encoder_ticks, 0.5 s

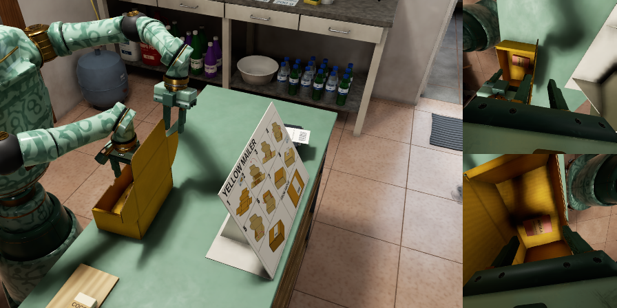R joints 97 -1 -100 72 123 -96 9, 488 55 106, 1 0 -100, -100 -4 -1, 87. L joints 107 32 -93 72 141 -103 -16, 577 171 239, 1 -25 -97, 100 3 0, 33. Torso joints 344. Base. Camera 1102 -639 950, -30 70 -65, 92 40 1
3154,2037,906,2866,3442,956,2155,87,3266,2415,989,2870,3647,872,1868,33,344,0,0,2048

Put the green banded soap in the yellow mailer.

3176,2243,917,3039,3444,935,2108,90,3267,2416,989,2872,3647,872,1868,33,343,0,0,2048
